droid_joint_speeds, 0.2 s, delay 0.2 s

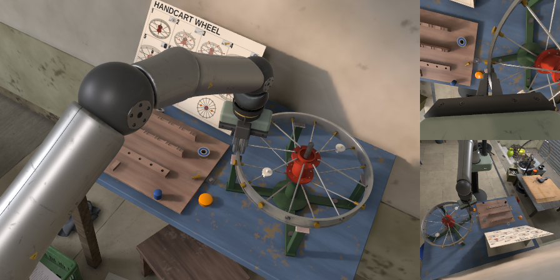R joints 9 51 -6 68 5 61 148, 675 -138 154, -1 0 -100, 28 -96 0, 7. Torso joints 548. Camera 37 -334 916, 61 26 -75, 48 -87 9

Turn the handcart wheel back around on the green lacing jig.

[-0.02, 0.04, -0.02, -0.08, 0.02, 0.04, 0.09, 1.00, 0.000]
